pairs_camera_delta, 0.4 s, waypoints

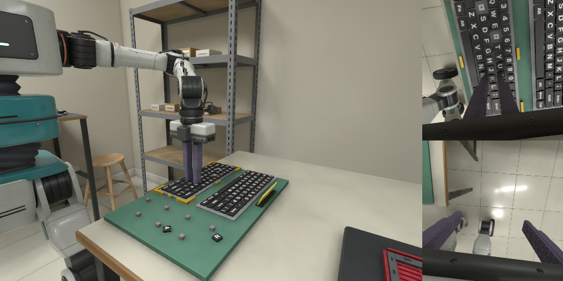R -370 -20 206, 0 97 24, -63 19 -75, 128. L -53 110 648, 0 97 24, 82 14 -55, 20. Base. Camera 1049, 0 -97 -24

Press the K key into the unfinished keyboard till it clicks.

L: position x=+3 y=-5 z=+2 grip=-20 | base forward=+0 left=+0 turn_left=+0.0
